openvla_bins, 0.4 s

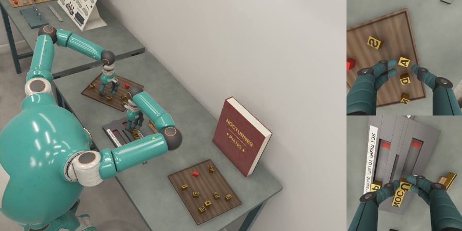R -194 65 1689, -12 70 71, 56 -54 63, 16, tips 0 -17 145, 12 13 145, -12 19 147. L -349 -120 1861, -12 69 71, -68 46 -57, 30, tips 0 24 145, 12 -23 146, -12 -23 147. Base. Camera 1336, 12 -69 -71

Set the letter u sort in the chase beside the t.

127 128 129 128 130 128 2 128 128 128 128 128 128 128 128 128 127 128 130 128 128 129 63 128 128 128 128 128 128 128 128 128 128 128 128
